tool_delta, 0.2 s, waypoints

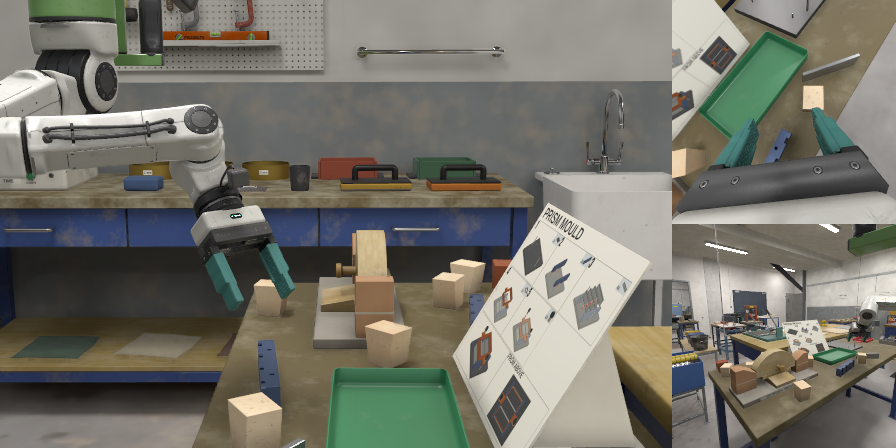R -103 290 1058, 44 76 -48, -74 0 -67, 76. Base. Camera 1287, 0 18 98, 100 0 0

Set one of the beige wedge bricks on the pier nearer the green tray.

R491534545492502509500 B500500500
